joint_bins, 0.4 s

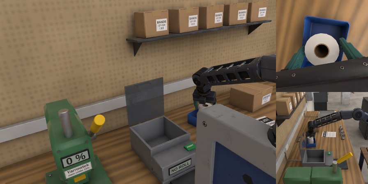R joints -76 58 14 54 -32 61 65, 348 908 963, 30 17 -94, 50 -87 1, 89. Camera -429 153 1508, 40 84 -37, 88 -46 -8

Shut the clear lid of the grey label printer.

128 116 132 119 133 144 116 206
